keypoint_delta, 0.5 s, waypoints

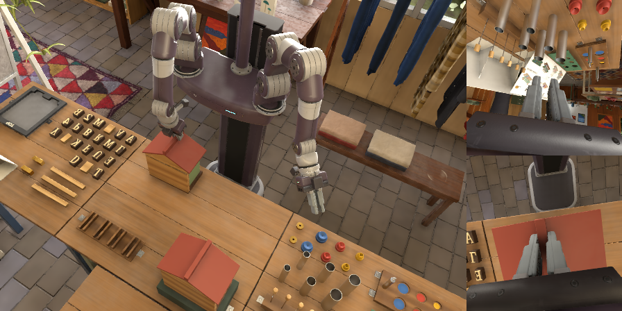R -153 1125 944, 15 96 25, 89 -2 -45, 14. L 353 1071 597, 26 65 -72, 94 0 34, 14. Base. Camera 1352, 5 80 60, 100 -6 0

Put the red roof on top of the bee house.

R496505491511496505498497512 L500500500 B500500500
